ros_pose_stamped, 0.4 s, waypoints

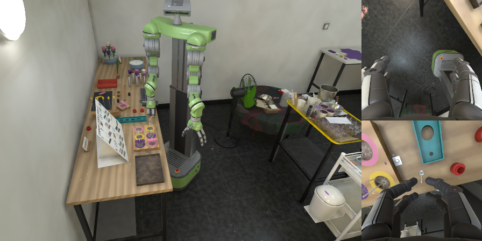R 293 -35 67, 0 0 -100, -84 -54 0, 15, tips 18 -16 146, 18 15 147, -18 16 146, -18 -16 146. L 397 429 143, 0 0 -100, 0 -100 0, 126, tips 18 74 147, 18 -74 147, -18 -74 147, -18 74 147. Base. Camera 1407 1015 1122, -67 -46 -58, -59 81 4
right_pose: {position: {x: 0.2930, y: -0.0346, z: 0.0675}, orientation: {x: -0.877, y: 0.480, z: 0.000, w: 0.001}}
right_gripper: {position: 0.0152}
right_thumb: {thumb_x: 0.0184, thumb_y: -0.0158, thumb_z: 0.1463}
right_index: {index_x: 0.0184, index_y: 0.0155, index_z: 0.1465}
right_middle: {middle_x: -0.0184, middle_y: 0.0156, middle_z: 0.1465}
right_ring: {ring_x: -0.0184, ring_y: -0.0157, ring_z: 0.1462}
left_pose: {position: {x: 0.3966, y: 0.4289, z: 0.1430}, orientation: {x: -1.000, y: 0.000, z: -0.001, w: 0.002}}
left_gripper: {position: 0.1261}
left_thumb: {thumb_x: 0.0184, thumb_y: 0.0740, thumb_z: 0.1466}
left_index: {index_x: 0.0184, index_y: -0.0741, index_z: 0.1465}
left_middle: {middle_x: -0.0184, middle_y: -0.0741, middle_z: 0.1465}
left_ring: {ring_x: -0.0184, ring_y: 0.0741, ring_z: 0.1465}
base: {forward: 0.0000, left: 0.0000, turn_left: 0.000}

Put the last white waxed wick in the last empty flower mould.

right_pose: {position: {x: 0.2919, y: -0.0341, z: 0.0670}, orientation: {x: -0.877, y: 0.480, z: 0.000, w: 0.001}}
right_index: {index_x: 0.0184, index_y: 0.0156, index_z: 0.1465}
right_middle: {middle_x: -0.0184, middle_y: 0.0157, middle_z: 0.1464}
right_ring: {ring_x: -0.0184, ring_y: -0.0158, ring_z: 0.1461}
left_pose: {position: {x: 0.3966, y: 0.4291, z: 0.1429}, orientation: {x: -1.000, y: 0.000, z: -0.001, w: 0.002}}
base: {forward: 0.0001, left: 0.0002, turn_left: 0.000}
